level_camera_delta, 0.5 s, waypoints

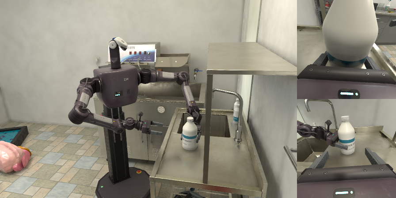R 49 689 1334, 98 18 -10, -11 1 -99, 110. L 233 760 1308, -39 31 -87, -91 -1 41, 92. Camera 1656, -2 34 94, 100 5 0

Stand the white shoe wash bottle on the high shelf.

R500500500500500500500 L438326535499513499490
